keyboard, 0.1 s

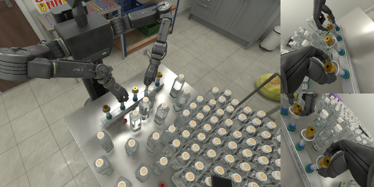R -91 656 427, -2 100 0, 91 2 -40, 36, tips 13 15 105, 20 63 105, 5 63 105, -8 34 54, -18 33 48. L 66 658 552, 2 100 2, 40 -2 91, 36, tips 13 -15 105, 20 -64 105, 6 -64 105, -8 -33 54, -18 -33 49. Base. Camera 823, 2 82 57, 100 -3 0

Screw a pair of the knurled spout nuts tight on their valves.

R> s1 q9 L> q10
